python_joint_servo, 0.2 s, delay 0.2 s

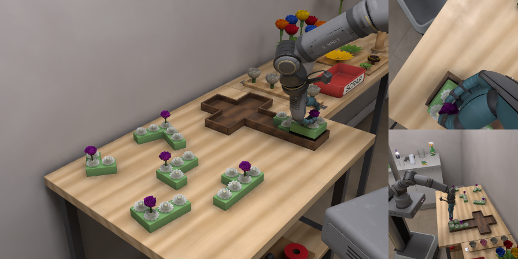R joints 27 48 44 95 113 -64 124, 512 -72 98, 20 -87 -46, -8 45 -89, 16, tips 12 26 104, 18 54 105, 3 54 105. Torso joints 541. Base. Camera -292 668 647, 78 -38 -49, -44 -90 -1
arm.servo_j([0.473, 0.830, 0.761, 1.658, 1.978, -1.124, 2.163])
arm.gripper.move(0.016)
arm.move_thumb(0.012, 0.026, 0.104)
arm.move_index(0.018, 0.054, 0.105)
arm.move_middle(0.003, 0.054, 0.105)
torso.move(0.541)
base.move(0.000, 0.000, 0.000)

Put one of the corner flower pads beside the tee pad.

arm.servo_j([0.453, 0.870, 0.731, 1.657, 1.946, -1.094, 2.197])
arm.gripper.move(0.001)
arm.move_thumb(0.012, 0.031, 0.103)
arm.move_index(0.018, 0.051, 0.104)
arm.move_middle(0.003, 0.051, 0.104)
